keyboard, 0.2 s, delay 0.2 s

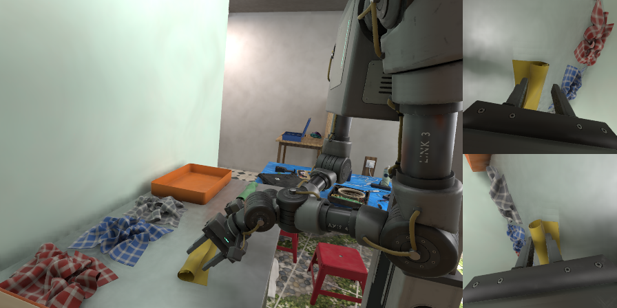R -20 426 754, -80 57 16, 56 82 -12, 24. L -50 404 569, -66 74 14, -73 -67 15, 48. Base. Camera 452, 2 21 98, 100 -8 0

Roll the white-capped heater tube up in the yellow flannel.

R> x3 L> r3 k1 l7 z11
